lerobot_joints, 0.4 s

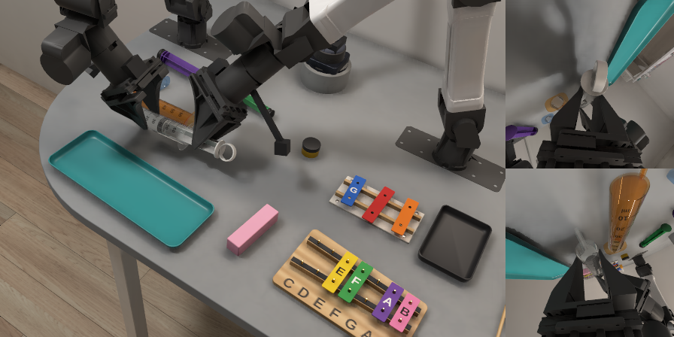R joints 9 15 110 59 51 -80, 345 -180 836, -15 62 -77, -98 -2 18, 31. L joints 60 16 117 2 100 -49, 345 -62 845, 50 -51 -70, 79 -7 61, 19. Camera 865 327 1486, -60 -33 -73, -55 84 7
{"right_j1.pos": 8.9, "right_j2.pos": 15.3, "right_j3.pos": 109.7, "right_j4.pos": 59.2, "right_j5.pos": 50.6, "right_j6.pos": -79.8, "right_grip.pos": 41, "left_j1.pos": 59.5, "left_j2.pos": 16.0, "left_j3.pos": 117.5, "left_j4.pos": 2.3, "left_j5.pos": 99.9, "left_j6.pos": -48.9, "left_grip.pos": 26}

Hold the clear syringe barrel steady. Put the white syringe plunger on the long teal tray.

{"right_j1.pos": 8.7, "right_j2.pos": 7.7, "right_j3.pos": 118.2, "right_j4.pos": 47.8, "right_j5.pos": 50.9, "right_j6.pos": -78.1, "right_grip.pos": 28, "left_j1.pos": 51.6, "left_j2.pos": 22.6, "left_j3.pos": 97.5, "left_j4.pos": 28.9, "left_j5.pos": 82.2, "left_j6.pos": -43.0, "left_grip.pos": 12}
